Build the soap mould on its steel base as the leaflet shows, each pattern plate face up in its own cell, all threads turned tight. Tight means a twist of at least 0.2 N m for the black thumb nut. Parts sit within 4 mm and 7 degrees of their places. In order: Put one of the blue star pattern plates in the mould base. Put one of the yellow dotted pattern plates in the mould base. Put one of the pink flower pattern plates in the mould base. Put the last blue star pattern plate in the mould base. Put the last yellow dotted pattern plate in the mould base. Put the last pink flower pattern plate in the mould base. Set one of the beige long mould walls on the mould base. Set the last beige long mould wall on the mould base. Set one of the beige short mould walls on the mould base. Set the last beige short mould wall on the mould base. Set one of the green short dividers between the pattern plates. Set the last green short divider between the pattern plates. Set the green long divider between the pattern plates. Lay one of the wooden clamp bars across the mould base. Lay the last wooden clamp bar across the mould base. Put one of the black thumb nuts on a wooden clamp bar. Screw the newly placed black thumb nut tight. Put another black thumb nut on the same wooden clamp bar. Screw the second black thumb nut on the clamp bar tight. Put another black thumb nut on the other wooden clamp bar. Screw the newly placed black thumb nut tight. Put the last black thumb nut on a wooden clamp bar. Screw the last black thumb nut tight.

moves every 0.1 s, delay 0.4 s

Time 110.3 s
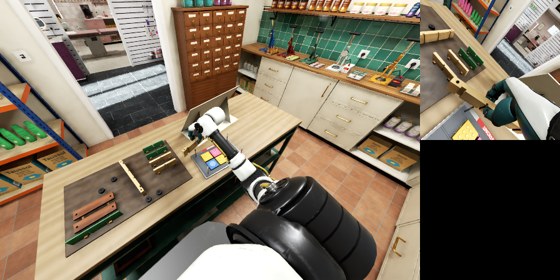C545 R486635387500600500424500565011t515535624i524560625m506561625r490542556l478542551e544618312 E460546

R504498501500503499500
hold
hold
hold
R499503499503502498500
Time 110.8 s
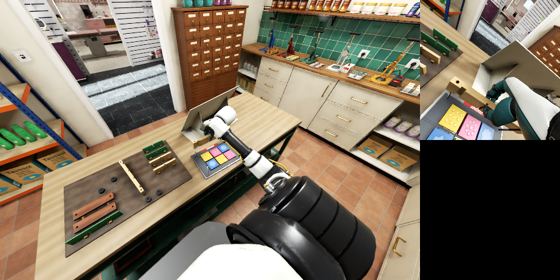C545 R500635393500600500446500584011t515535624i524560625m506561625r490542556l478542551e559612312 E460546

R498507499505503497500
R498507498
hold
hold
hold
hold
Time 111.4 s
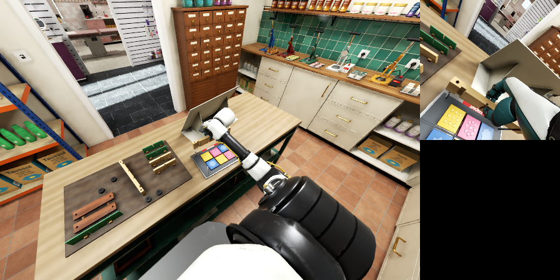C545 R500637393502600503448498585011t515535624i524560625m506561625r490542556l478542551e557615310 E460546

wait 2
R499499499
R499500499
R500501499
R500502499
R500503499
